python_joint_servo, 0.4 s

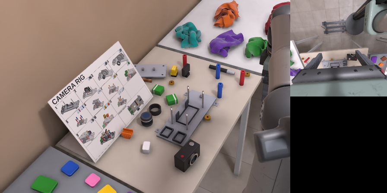R joints 58 -5 -15 104 -1 80 -73, 141 -356 371, 0 0 -100, 0 100 0, 110. Torso joints 486. Base. Camera -17 444 1063, 46 -57 -68, -83 -55 -10
arm.servo_j([1.016, -0.080, -0.260, 1.818, -0.021, 1.401, -1.271])
arm.gripper.move(0.110)
torso.move(0.486)
base.move(0.000, 0.000, 0.000)

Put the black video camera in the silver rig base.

arm.servo_j([1.004, -0.084, -0.247, 1.849, -0.021, 1.374, -1.238])
